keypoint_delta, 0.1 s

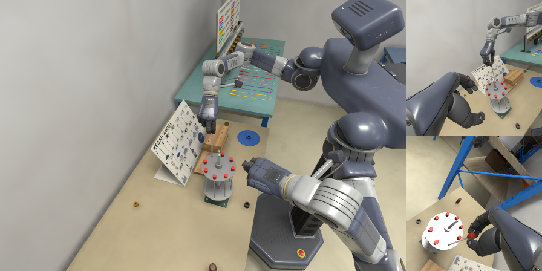R 13 607 644, -2 100 -1, -19 -1 -98, 7, tips 16 34 124, 24 57 125, 6 56 125, -10 43 56, -22 42 51. L 146 516 348, 2 91 42, 76 25 -59, 50, tips 14 -14 124, 24 -79 126, 6 -80 125, -10 -40 66, -21 -39 60. Base. Camera 1753, -3 71 71, 100 4 0

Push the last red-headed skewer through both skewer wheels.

R499529500498499494501499508t501514496i497490496m500494497r500500500l500500500 L500500500496499503503501498t500500500i500500500r500500500l501500499 B500500500
